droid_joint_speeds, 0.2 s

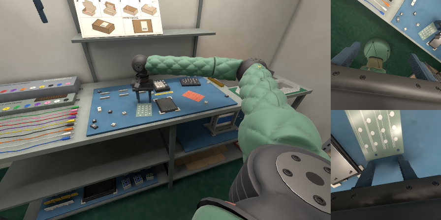R joints 89 65 -89 110 90 -90 -101, 721 -393 24, 0 0 -100, 56 83 0, 52. L joints 125 25 -88 97 -57 102 -104, 641 -27 436, 0 0 -100, 0 -100 0, 110. Torso joints 486. Base. Camera 129 -59 459, 62 -51 -60, -64 -77 0

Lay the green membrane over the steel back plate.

[-0.01, 0.00, 0.01, 0.14, -0.02, 0.00, -0.08, 0.52, 0.00, 0.00, 0.00, 0.00, 0.00, 0.00, 0.00, 0.00, 0.000, 0.000, 0.000, 0.00]
